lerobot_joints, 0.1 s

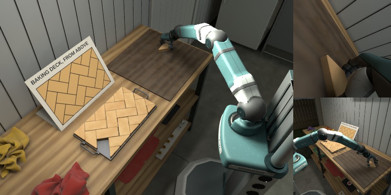R joints 55 62 60 16 -28, 494 -628 28, -16 -27 -95, 84 -54 1, 64, tips 15 7 124, 21 86 126, 4 86 126. Torso joints 639. Base. Camera 371 762 1114, 11 -64 -76, -98 -21 3
{"j1.pos": 55.1, "j2.pos": 62.2, "j3.pos": 60.4, "j4.pos": 16.1, "j5.pos": -28.5, "grip.pos": 67, "thumb_x.pos": 15.2, "thumb_y.pos": 6.8, "thumb_z.pos": 124.3, "index_x.pos": 21.0, "index_y.pos": 86.0, "index_z.pos": 126.0, "middle_x.pos": 4.3, "middle_y.pos": 85.6, "middle_z.pos": 125.5, "t1.pos": 639.1, "forward.pos": 0.0, "left.pos": 0.0, "turn_left.pos": 0.0}

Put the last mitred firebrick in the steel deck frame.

{"j1.pos": 54.7, "j2.pos": 61.5, "j3.pos": 62.9, "j4.pos": 11.8, "j5.pos": -36.8, "grip.pos": 64, "thumb_x.pos": 14.9, "thumb_y.pos": 7.9, "thumb_z.pos": 124.4, "index_x.pos": 21.1, "index_y.pos": 85.1, "index_z.pos": 125.7, "middle_x.pos": 4.6, "middle_y.pos": 85.6, "middle_z.pos": 125.3, "t1.pos": 639.1, "forward.pos": 0.1, "left.pos": 0.0, "turn_left.pos": 0.0}
